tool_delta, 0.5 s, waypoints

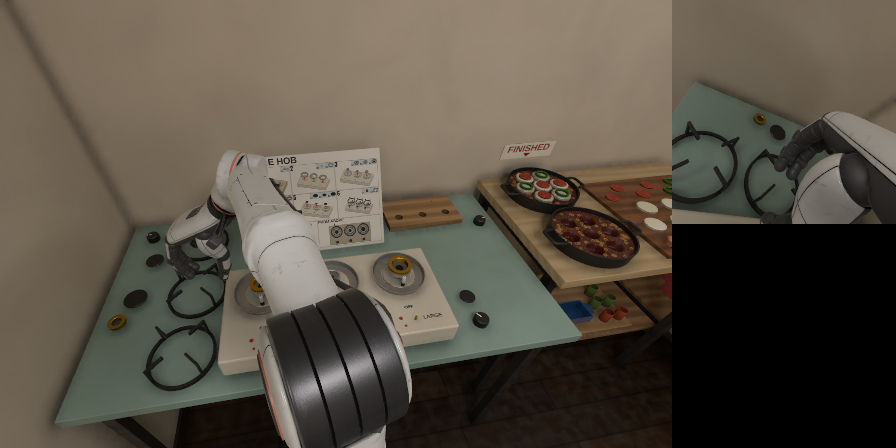R -297 586 490, 1 100 -1, -98 1 19, 55, tips 21 28 177, 33 105 178, 9 105 178, -14 57 93, -30 56 85. Base. Camera 762, 0 67 74, 100 0 0

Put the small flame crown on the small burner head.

R562690532499499553500t500501500i500500500m500500500r500499500l501500500 B500500500
